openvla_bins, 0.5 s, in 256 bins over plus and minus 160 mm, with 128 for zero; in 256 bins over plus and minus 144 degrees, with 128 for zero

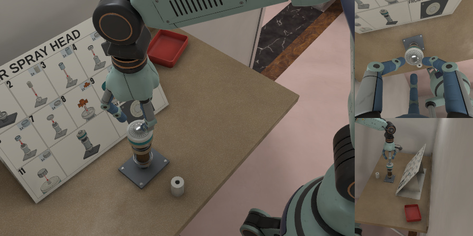R -81 -5 745, 0 61 79, 100 -6 5, 42, tips 0 -29 146, 25 14 146, -25 14 146. Base. Camera 790, 0 -61 -79

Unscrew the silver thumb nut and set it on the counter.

128 132 134 128 130 131 62 128 130 128 125 127 128 131 127 128 128 128 128
